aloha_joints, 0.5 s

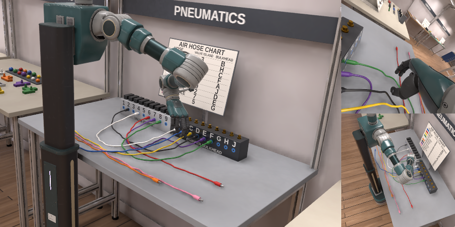R joints -2 72 -39 126 45 -111 172, 227 -380 110, -4 -5 -100, -55 -83 6, 39, tips 15 20 125, 24 74 125, 7 74 125, -10 40 66, -22 39 59. Torso joints 893. Base. Camera -1106 -1118 714, 81 48 -32, 53 -85 6
[-0.036, 1.261, -0.680, 2.191, 0.777, -1.937, 3.009, 0.41, 0.015, 0.020, 0.125, 0.024, 0.074, 0.125, 0.007, 0.074, 0.125, -0.010, 0.040, 0.066, -0.022, 0.039, 0.059, 0.893, 0.000, 0.000, 0.000]

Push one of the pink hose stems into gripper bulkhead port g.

[-0.771, 1.252, 0.036, 2.167, 0.800, -1.823, 2.998, 0.41, 0.015, 0.020, 0.125, 0.024, 0.074, 0.125, 0.006, 0.075, 0.125, -0.010, 0.040, 0.066, -0.021, 0.039, 0.059, 0.893, 0.000, 0.000, 0.000]
